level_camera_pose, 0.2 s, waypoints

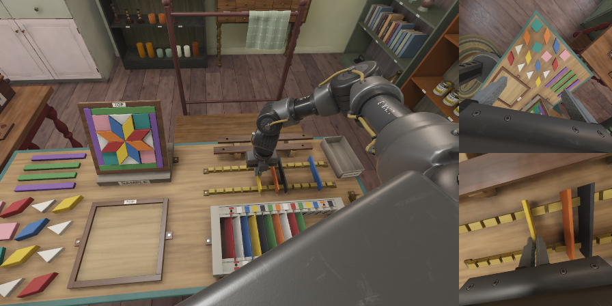R 135 750 470, 0 100 0, 100 0 8, 5. L -683 373 206, 2 100 -1, -56 2 83, 110. Camera 804, 2 80 60, 100 -3 0
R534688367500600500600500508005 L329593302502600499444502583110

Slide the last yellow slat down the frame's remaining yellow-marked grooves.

R536678365496600500600504508000 L329594302502600499444502583110
